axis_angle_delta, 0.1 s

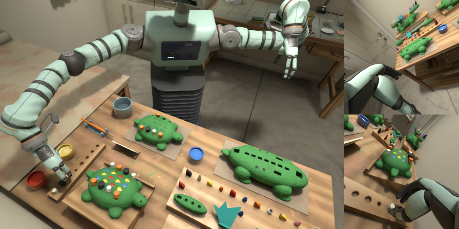R 712 -421 55, 6 4 -100, 77 64 7, 20, tips 13 23 104, 20 56 105, 5 56 105. L 411 358 207, 0 0 -100, -100 0 0, 81, tips 13 10 103, 18 -89 104, 3 -90 105. Base. Camera 1004 -112 632, -67 6 -74, 7 100 2

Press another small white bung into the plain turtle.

right position: 0.0 0.0 -1.3; gripper: 1.2; thumb: 0.0 0.3 0.0; index: 0.0 -0.4 0.0; middle: 0.0 -0.4 0.0
left position: 0.0 0.0 0.0; rotation: -0.70 0.71 -0.06 0.1
base: 0.0 0.0 0.0
